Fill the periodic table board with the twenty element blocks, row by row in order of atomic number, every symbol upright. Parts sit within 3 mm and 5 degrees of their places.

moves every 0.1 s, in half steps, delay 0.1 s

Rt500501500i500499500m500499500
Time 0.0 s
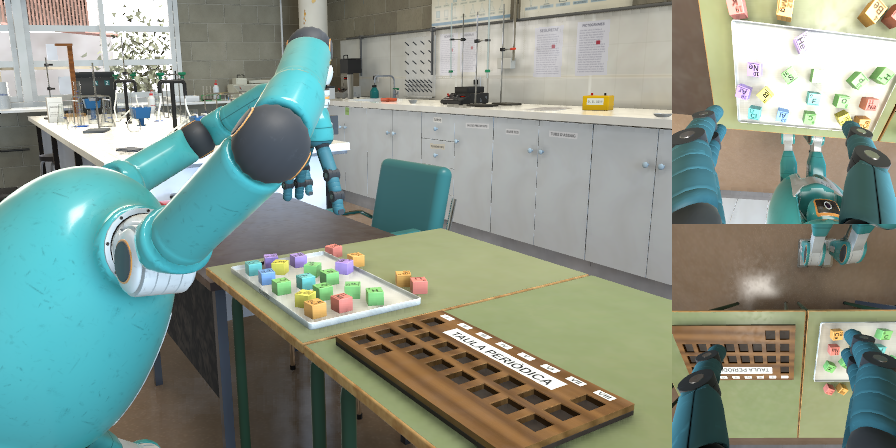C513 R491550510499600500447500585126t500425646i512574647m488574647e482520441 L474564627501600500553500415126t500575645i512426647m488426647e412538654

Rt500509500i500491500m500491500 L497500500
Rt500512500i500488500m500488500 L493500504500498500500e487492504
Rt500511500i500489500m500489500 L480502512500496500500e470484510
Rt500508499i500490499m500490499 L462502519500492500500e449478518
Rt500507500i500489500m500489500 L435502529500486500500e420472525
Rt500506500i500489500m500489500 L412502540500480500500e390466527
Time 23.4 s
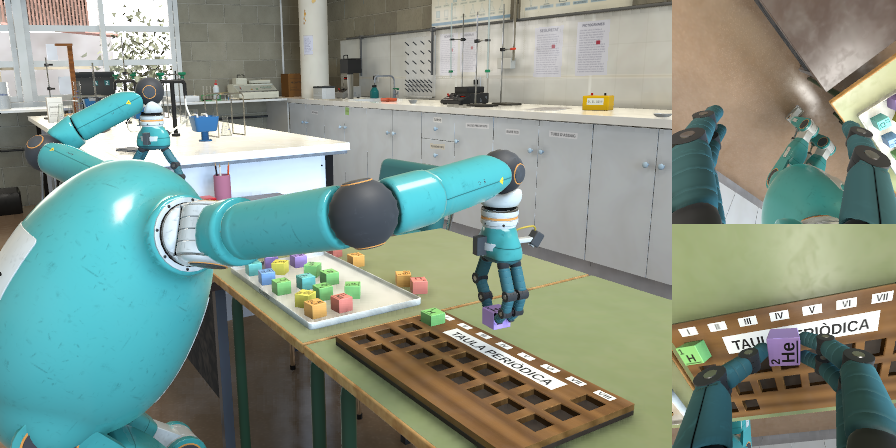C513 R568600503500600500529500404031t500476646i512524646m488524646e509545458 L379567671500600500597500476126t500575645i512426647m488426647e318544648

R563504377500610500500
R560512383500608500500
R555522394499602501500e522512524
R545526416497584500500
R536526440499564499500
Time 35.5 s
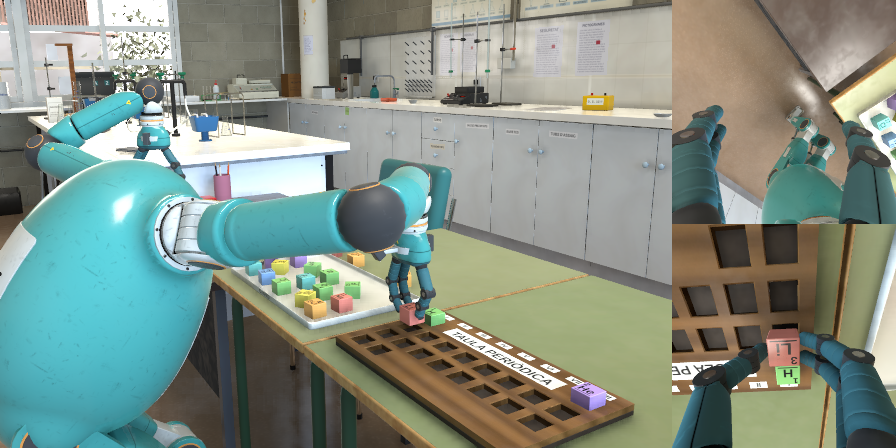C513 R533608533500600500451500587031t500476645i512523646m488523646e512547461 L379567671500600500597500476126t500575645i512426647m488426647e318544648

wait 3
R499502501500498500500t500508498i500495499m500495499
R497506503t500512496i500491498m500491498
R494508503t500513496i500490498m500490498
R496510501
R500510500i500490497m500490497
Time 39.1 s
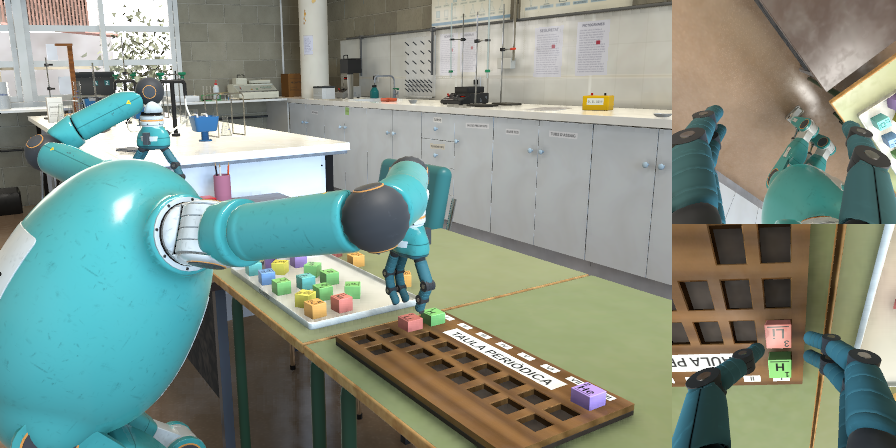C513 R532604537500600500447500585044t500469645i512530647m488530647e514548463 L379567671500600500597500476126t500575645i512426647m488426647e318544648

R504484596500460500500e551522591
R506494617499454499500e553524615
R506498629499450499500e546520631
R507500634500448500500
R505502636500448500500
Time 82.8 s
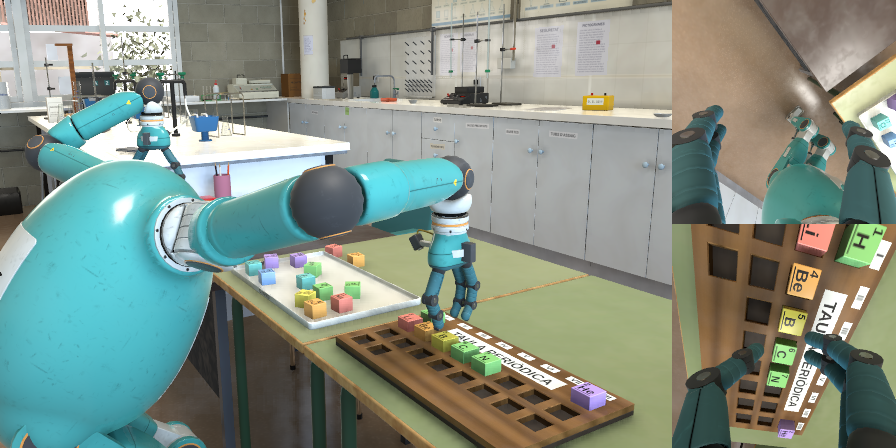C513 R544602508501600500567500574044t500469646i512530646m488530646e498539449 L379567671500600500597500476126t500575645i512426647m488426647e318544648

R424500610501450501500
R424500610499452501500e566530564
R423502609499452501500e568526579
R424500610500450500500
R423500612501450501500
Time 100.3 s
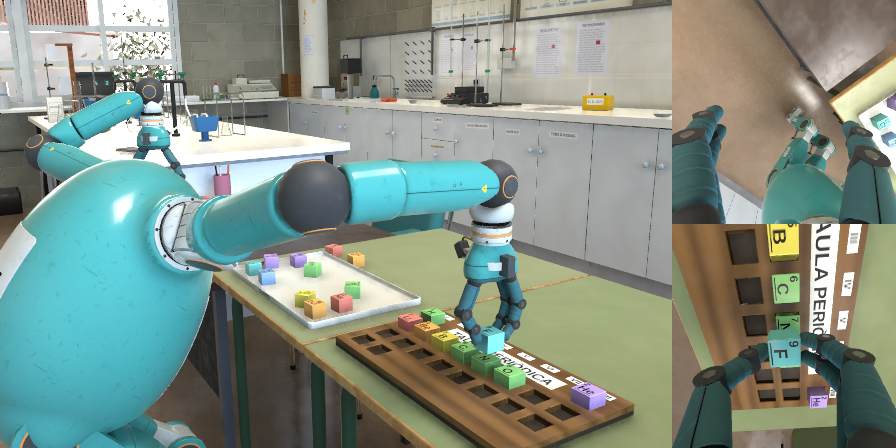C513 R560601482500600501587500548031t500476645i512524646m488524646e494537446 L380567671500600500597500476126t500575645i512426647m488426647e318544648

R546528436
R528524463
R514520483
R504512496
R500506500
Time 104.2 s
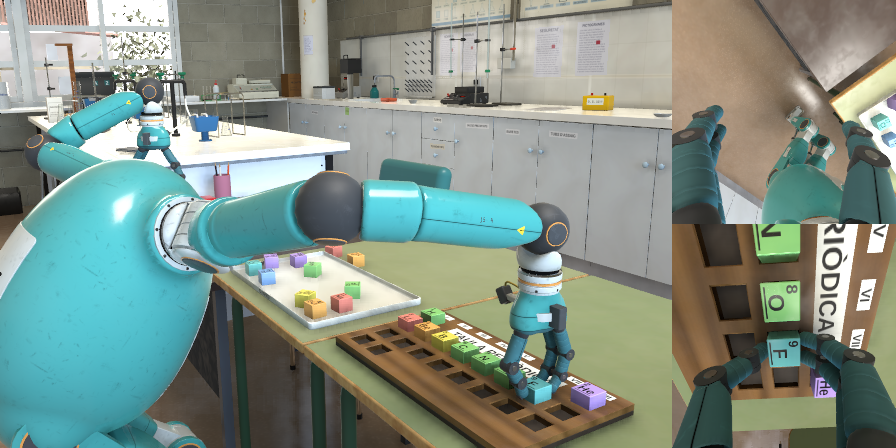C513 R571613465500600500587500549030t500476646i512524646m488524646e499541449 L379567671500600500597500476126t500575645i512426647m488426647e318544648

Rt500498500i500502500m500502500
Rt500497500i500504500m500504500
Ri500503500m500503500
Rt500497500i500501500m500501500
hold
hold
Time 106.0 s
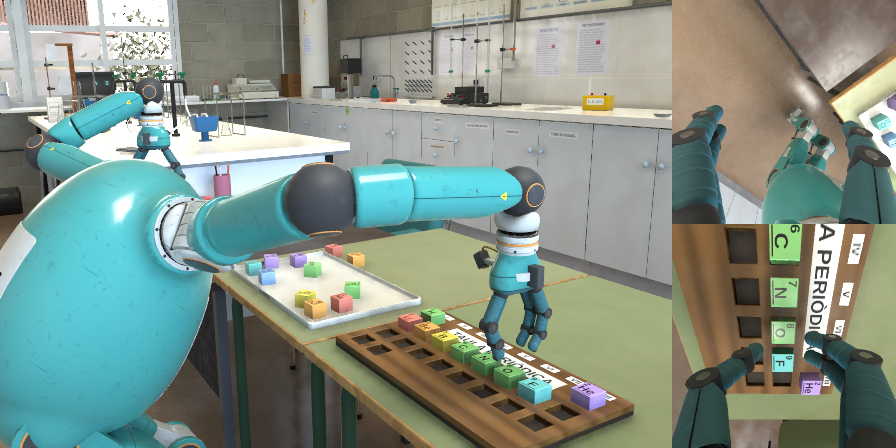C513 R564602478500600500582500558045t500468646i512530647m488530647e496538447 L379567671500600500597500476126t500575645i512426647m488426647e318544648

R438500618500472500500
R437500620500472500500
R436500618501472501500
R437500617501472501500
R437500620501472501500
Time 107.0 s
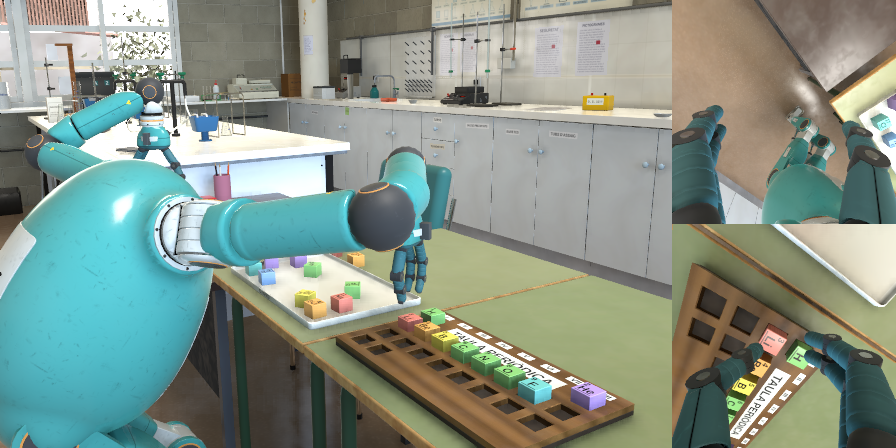C513 R530601542501600500541500591045t500468646i512530647m488531647e518549469 L379567671500600500597500476126t500575645i512426647m488426647e318544648

R437500620500472500500
R437500620500472500500e533518630
R437500620501472501500e519510633
R436500618501472501500e507510634
R436500618500472500500e494504636
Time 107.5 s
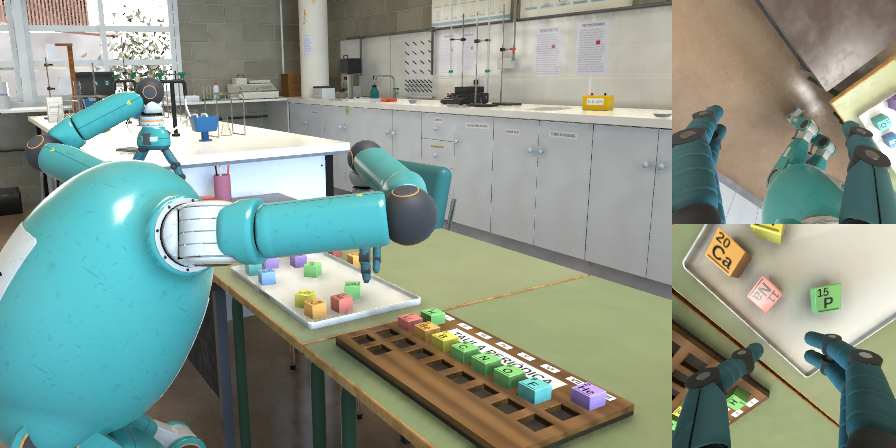C513 R513602575500600500516500599045t500468646i512530647m488531647e529556503 L379567671500600500597500476126t500575645i512426647m488426647e318544648

R436500618500472500500
R434498620503472500500
R434500620503472500500
R436502618500472500500
R436504618500470500500
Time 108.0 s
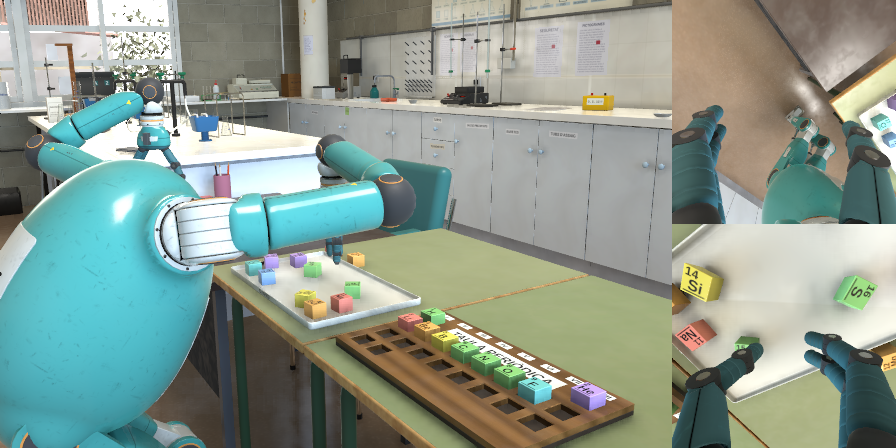C513 R495601607500600500489500599045t500468646i512530647m488531647e523557539 L380567671500600500597500476126t500575645i512426647m488426647e318544648

R436508618503470500500e428492606
R438512616503472500500e420492598
R444516607503474500500e415496588
R449518593503476500500
R463514570503480500500
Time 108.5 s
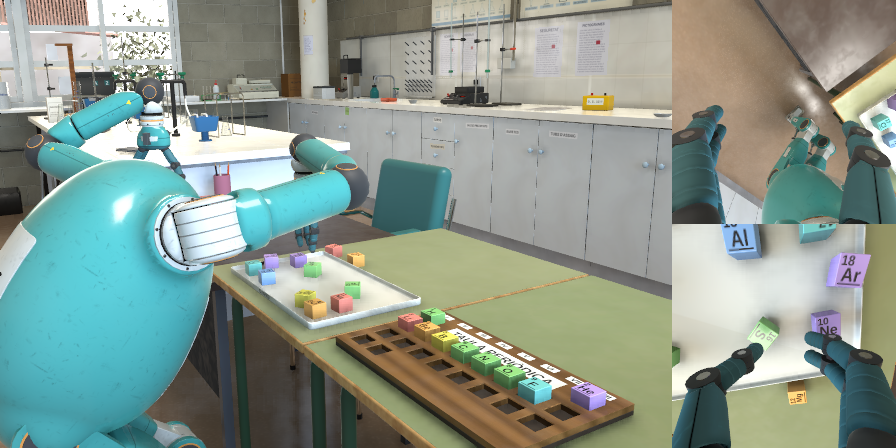C513 R477605641500600499461501592045t500468646i512530647m488531647e497555572 L379567671500600500597500476126t500575645i512426647m488426647e318544648

R478512546500486500500
R491508524
R496504510
R500502503503500500500
R501500501
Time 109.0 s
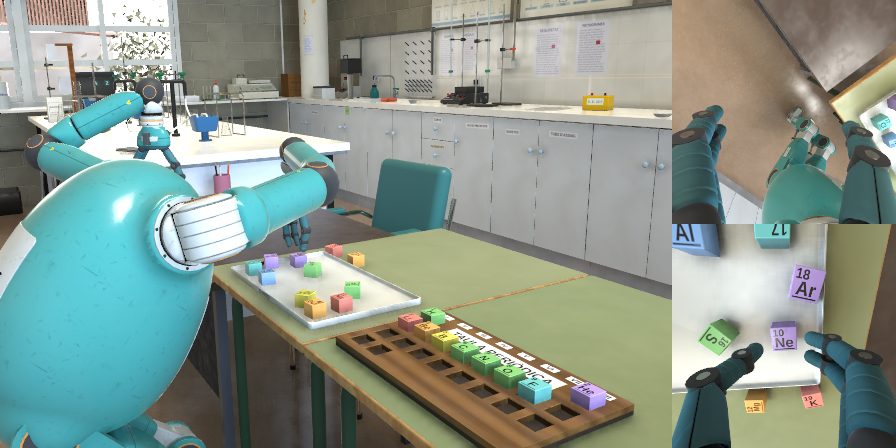C513 R473607649500600499454501589045t500468646i512530647m488531647e489556578 L379567671500600500597500476126t500575645i512426647m488426647e318544648

hold
hold
hold
R499510499
R499520499500498500500
R500528497
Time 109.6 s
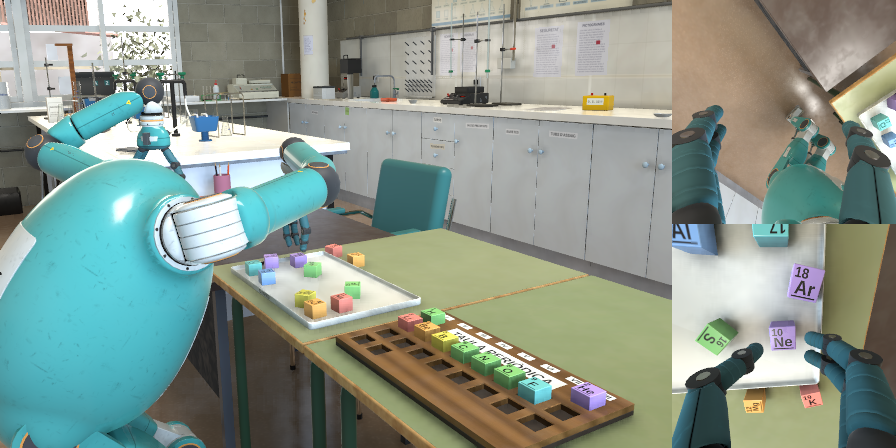C513 R473608650500600500454500589045t500468646i512530647m488531647e490556577 L379567671500600500597500476126t500575645i512426647m488426647e318544648

R499532499t500504500i500497500m500496500
R500528500t500504499i500498500m500498500
R500520500t500504500i500497500m500497500
R500510500t500506500i500495500m500495500
hold
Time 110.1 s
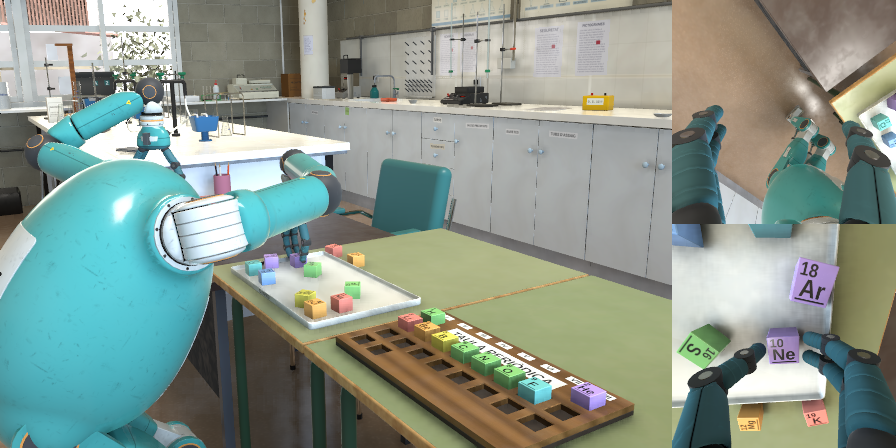C513 R473615649500600500453500588040t500472645i512528647m488528647e491560577 L379567671500600500597500476126t500575645i512426647m488426647e318544648

Rt500505500i500495500m500495500
Ri500495500m500496500
Rt500504499i500498500m500498500
Rt500505498i500498499m500497499
Rt500507498i500497499m500496499
Ri500496499
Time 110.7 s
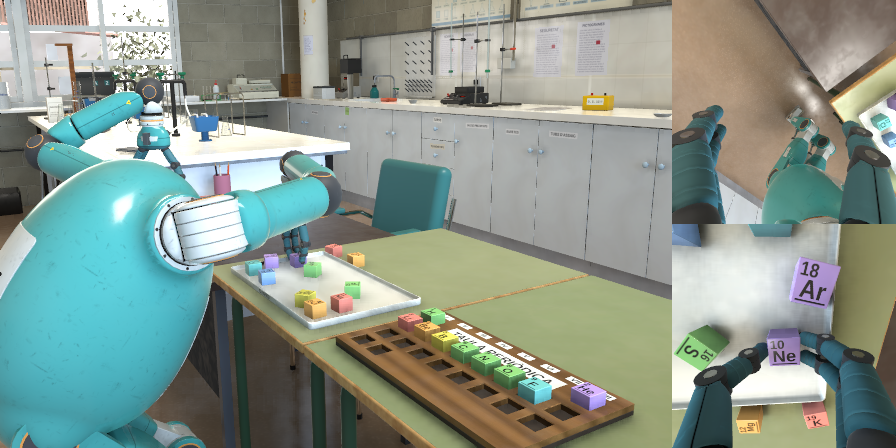C513 R472615649500600500453500588031t500476646i512524647m488524647e491561577 L379567671500600500597500476126t500575645i512426647m488426647e318544648

hold
hold
R500498500
R500494500
R500488500
R500482500
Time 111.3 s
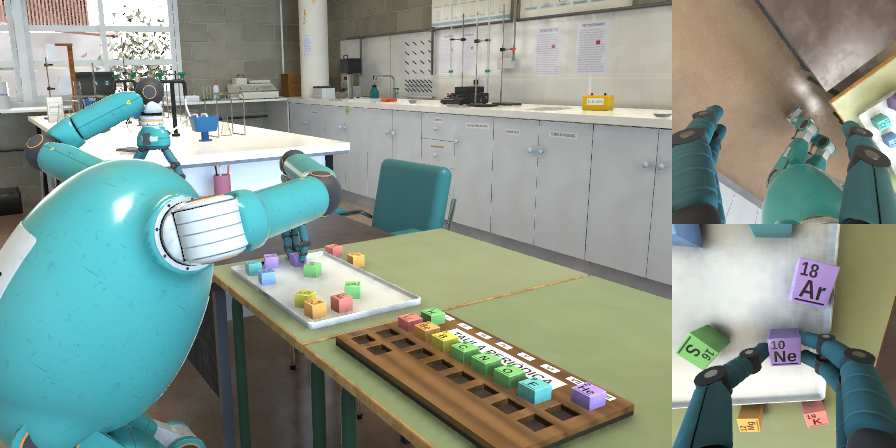C513 R472614649500600500453500588030t500477645i512524647m488524647e491560577 L380567671500600500597500476126t500575645i512426647m488426647e318544648

R500474500
R500466500
R501462496
R504460490500502500500
R512462476500510500500e527474478
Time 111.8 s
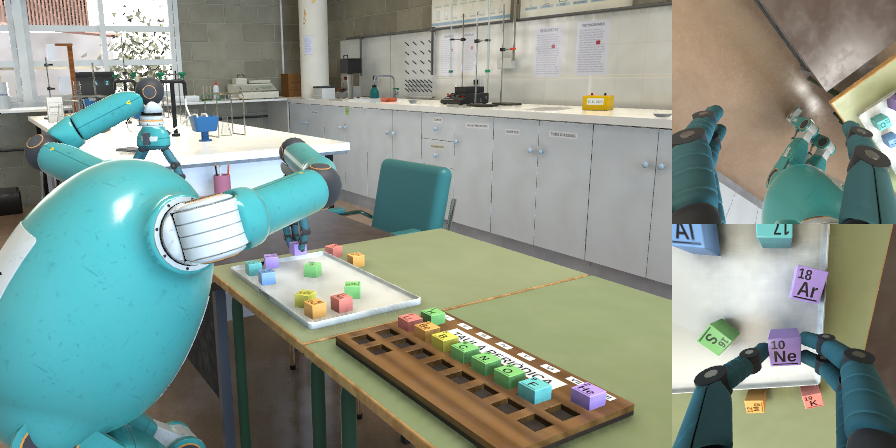C513 R473606649500600500453500588030t500477645i512524647m488524647e491557577 L379567671500600500597500476126t500575645i512426647m488426647e318544648

R526468453500522500500
R544478423500538500500
R558488397500550500500
R570496376500558500500e599508395
R577500363499564501500e594504374
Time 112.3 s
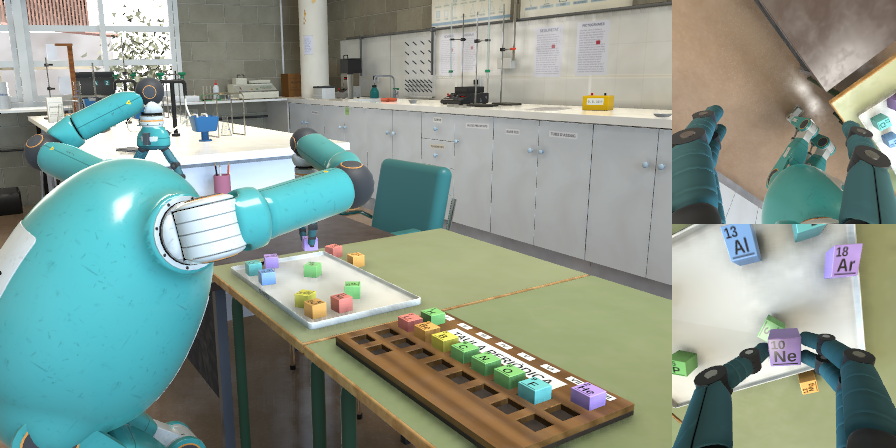C513 R483600630500600501483499599030t500477645i512524647m488524647e507554564 L380568671500600500597500476126t500575645i512426647m488426647e318544648

R578502356499566501500e581484359
R578498356499566501500e564476350
R578500356499566501500e547486348
R578500356499566501500
R578502356499566501500
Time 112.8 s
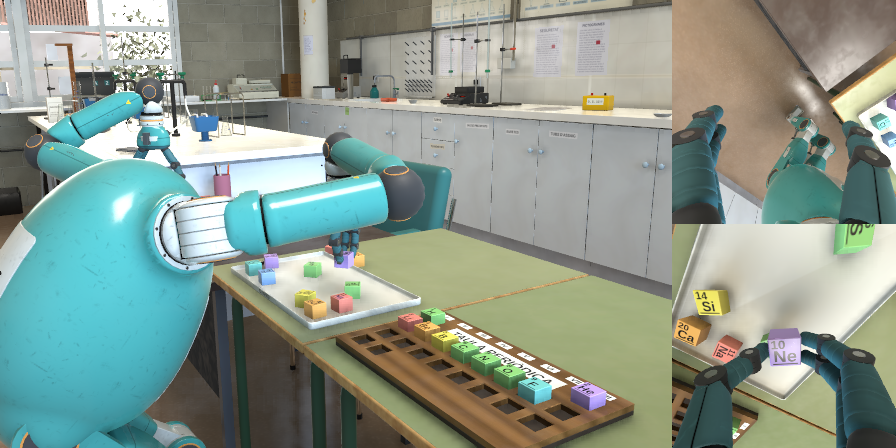C513 R504600591500600501542499591030t500477645i512524647m488524647e526551525 L379567671500600500597500476126t500575645i512426647m488426647e318544648

R578502356499564501500
R580500357499564501500
R577500357499566501500e459480347
R577500357499566501500e444472360
R577500357500564500500e433476371
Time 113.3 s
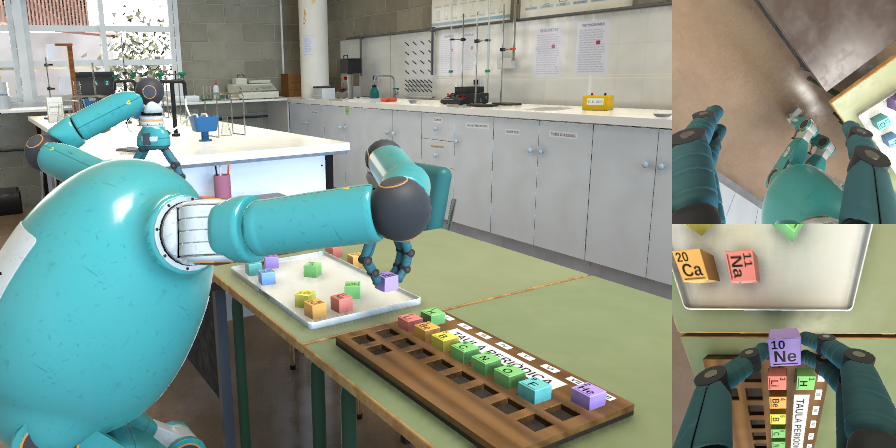C513 R525600552500600501587500549030t500477645i512524647m488524647e523549481 L380568671500600500597500476126t500575645i512426647m488426647e318544648

R578500359499564499500
R577500357497564500500
R578500359500564500500
R578500359500564500500
R575498359500564500500
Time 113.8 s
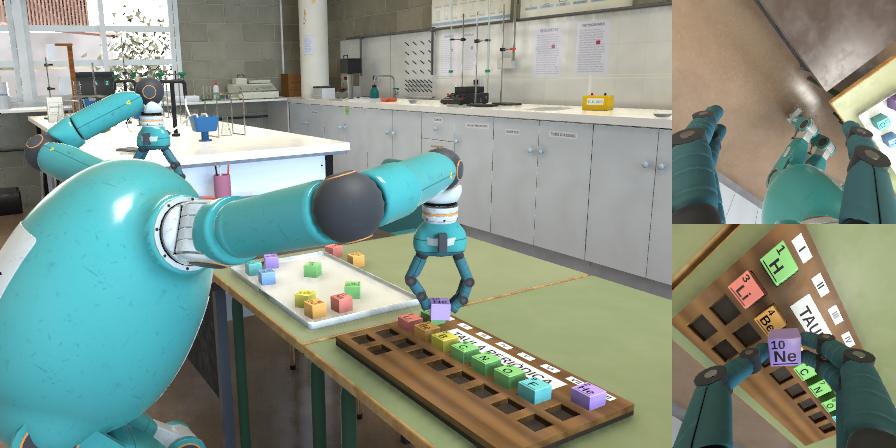C513 R546600513500600500600500491030t500477645i512524647m488524647e504542454 L379567671500600500597500476126t500575645i512426647m488426647e318544648

R575500359500564500500
R577502357499564499500
R577504360499564499500
R573512367500564500500
R569522380500560500500t500504499i500495499m500495499
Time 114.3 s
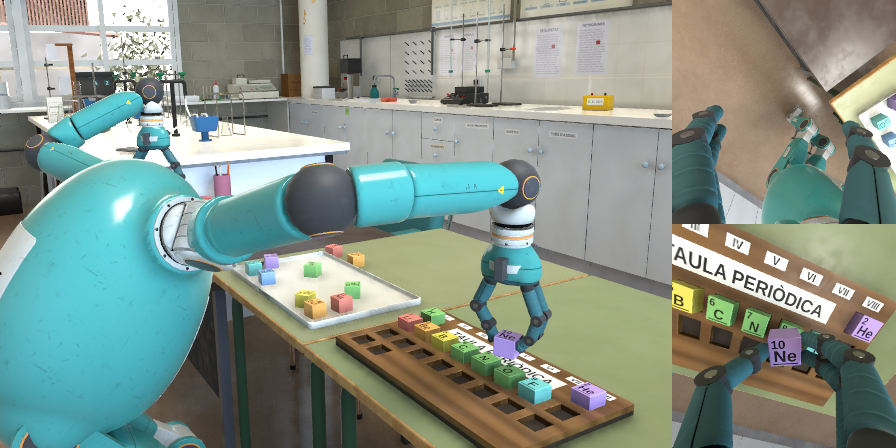C513 R566600475500600501577501436030t500477645i512524647m488524647e496538448 L379567671500600500597500476126t500575645i512426647m488426647e318544648

R555528403499550499500
R541528431499536499500
R525524460497522500500
R512520481497510500500
R504512496
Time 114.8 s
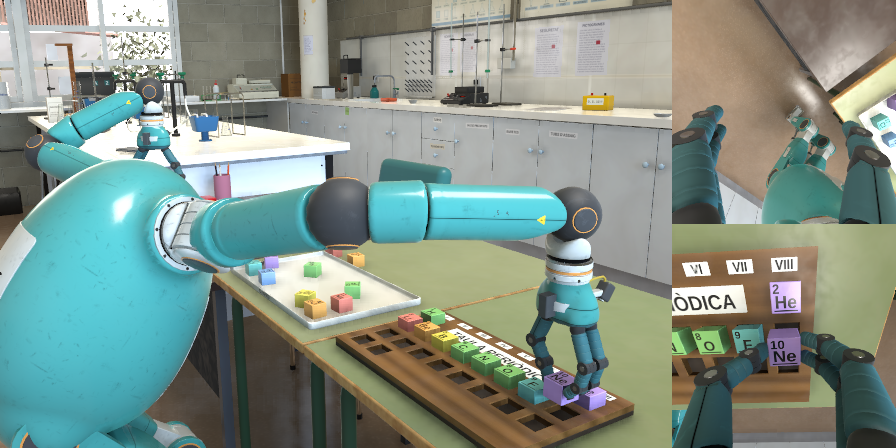C513 R577607454500600500549500413030t500476646i512524647m488524647e503544451 L380567671500600500597500476126t500575645i512426647m488426647e318544648

R501506501
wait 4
R500500500
hold
hold
R500502500t500508498i500494498m500493498
R500506500t500513496i500490497m500490497
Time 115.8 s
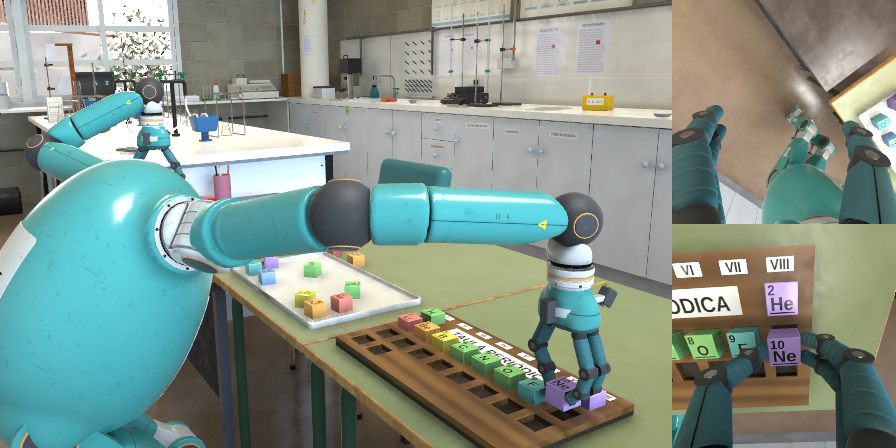C513 R577608454500600499549499413030t500476646i512524647m488524647e503544451 L380567671500600500597500476126t500575645i512426647m488426647e318544648

R500508500t500514496i500489497m500489497
R500508500
R499508501m500489497
R499510501
R499508499
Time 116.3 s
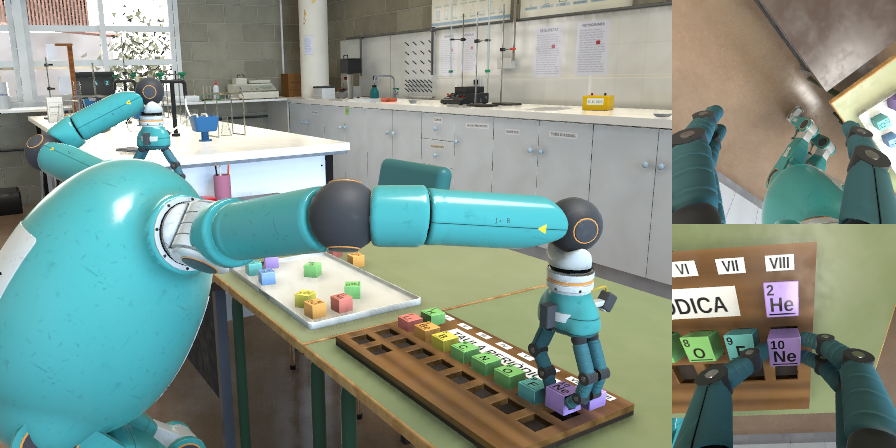C513 R577610454500600499549500413029t500477646i512523646m488523647e503544451 L380567671500600500597500476126t500575645i512426647m488426647e318544648

R501508499
R501508499t500507498i500495499m500494499
R500510500t500501500i500499500m500499500
Rt500499500i500501500m500501500
Rt500501500i500499500m500499500
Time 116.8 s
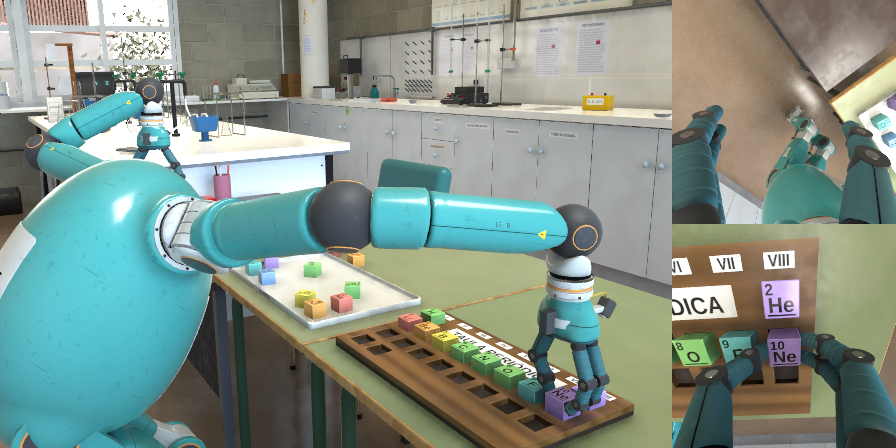C513 R577612454500600499549499413030t500477646i512524646m488524647e503545451 L379567671500600500597500476126t500575645i512426647m488426647e318544648

R501502501t500501500i500499500m500499500
hold
hold
Rt500497499i500503499m500503499
R500500500t500496499
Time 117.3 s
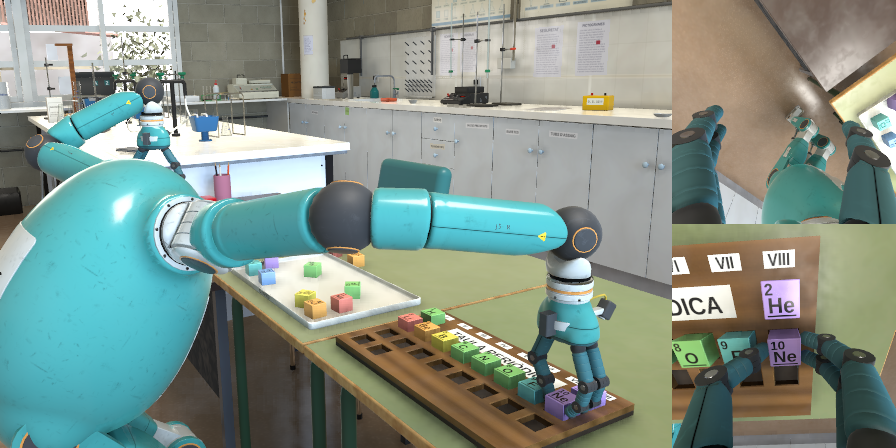C513 R577612454500600499549500413032t500476646i512525647m488525647e503545451 L379567671500600500597500476126t500575645i512426647m488426647e318544648

Ri500503499m500503499
Rt500496500i500501500m500501500
Ri500499500m500499500
R500500500t500496501
R500496500
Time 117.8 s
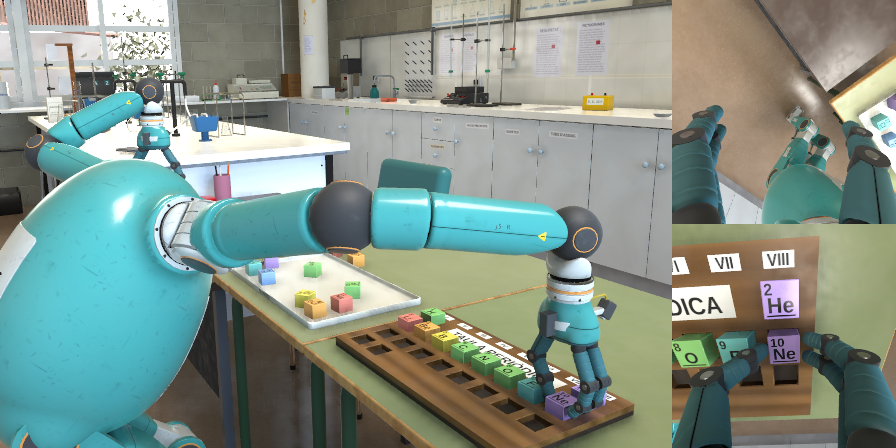C513 R577612454500600499549500413036t500474645i512528646m488528646e503545451 L379567671500600500597500476126t500575645i512426647m488426647e318544648

R500490500
R500482500
R499472501500498500500t500500501
R492466509500492500500t500496500i500504500m500504500
R482464522500482500500t500497500
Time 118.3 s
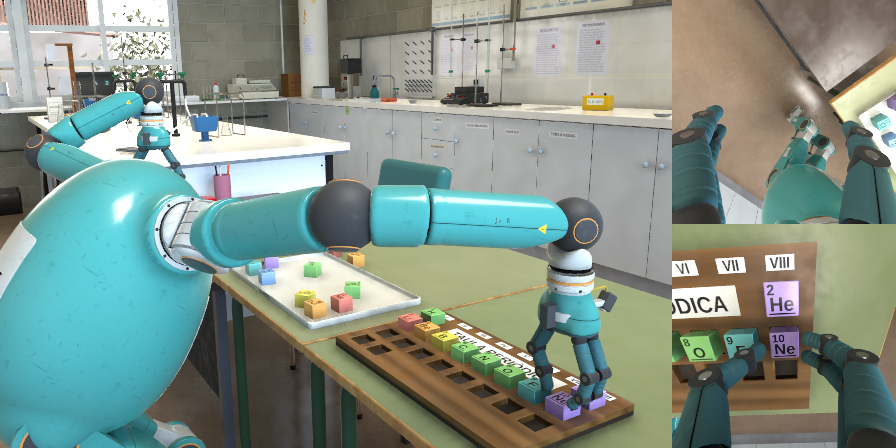C513 R577608454500600500550500413039t500471646i512527646m488527646e503544451 L379567671500600500597500476126t500575645i512426647m488426647e318544648

R468468544500464500500
R453478569500442500500
R439488589500426500500e466482478
R430496602500416500500e470490479
R426500612500412500500
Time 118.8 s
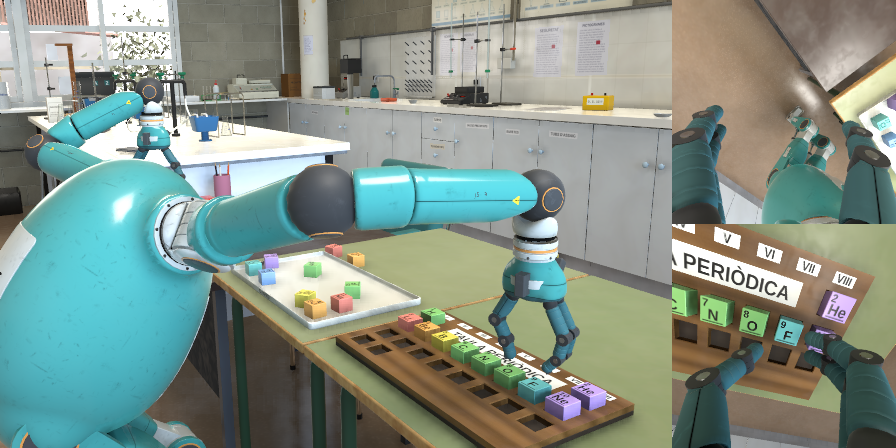C513 R567602469500600499580500441045t500468646i512530646m488530646e496539447 L379567671500600500597500476126t500575645i512426647m488426647e318544648

R423502612500410500500
R423500614500408500500
R423500614500410500500
R421500616499410501500
R421500616500410503500
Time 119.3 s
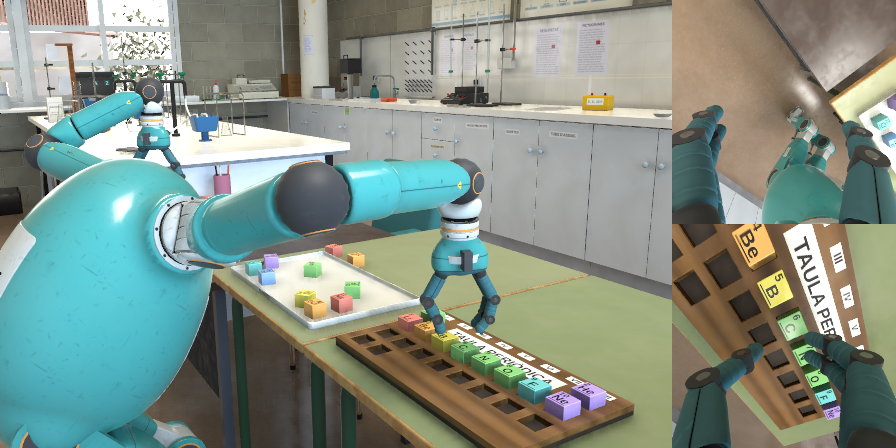C513 R547601499501600499598499520045t500468646i512531646m488530646e494537446 L379567671500600500597500476126t500575645i512426647m488426647e318544648

R423500614500410503500
R423500614500410500500
R423502614500408500500
R423502614499410501500e575528584
R423506614499410501500
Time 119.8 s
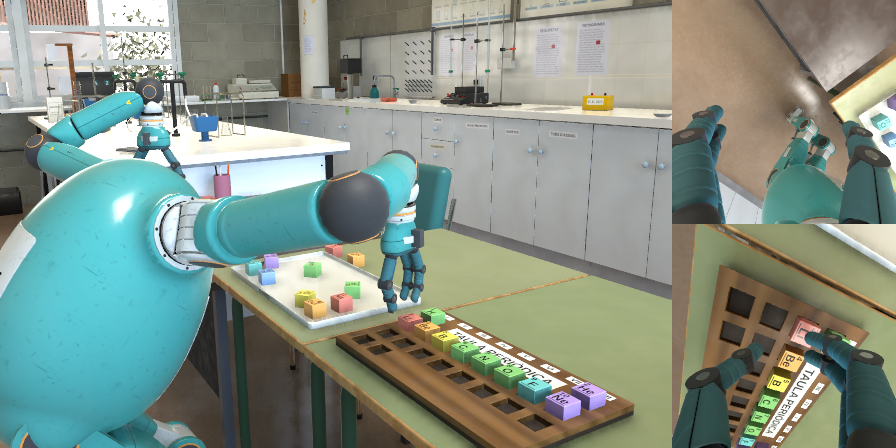C513 R525601530501600500549500587045t500468646i512531646m488530646e508543457 L379567671500600500597500476126t500575645i512426647m488426647e318544648

R423510614501410501500
R427514607500414503500
R437516597500418500500
R448516580500432500500
R461514554500450500500e515516573
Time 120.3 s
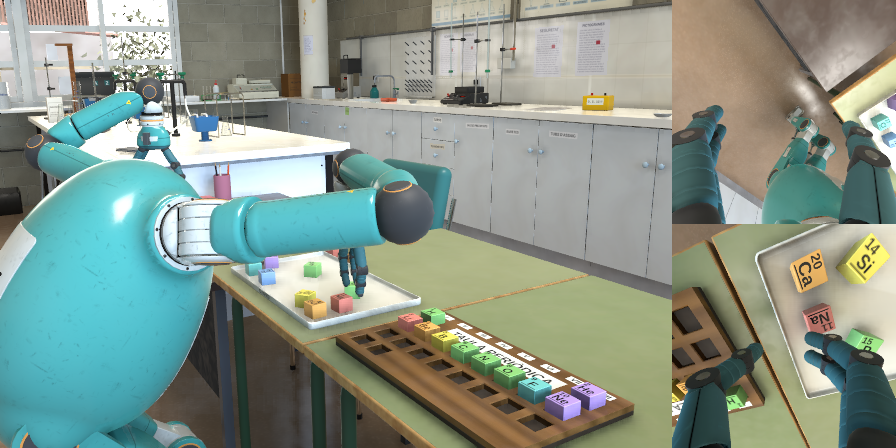C513 R506604560500600500469500595045t500468646i512531646m488530646e526552488 L380567671500600500597500476126t500575645i512426647m488426647e318544648

R477510533501470501500e506504539
R490506516501488501500
hold
R500500500500500500500
R500500500
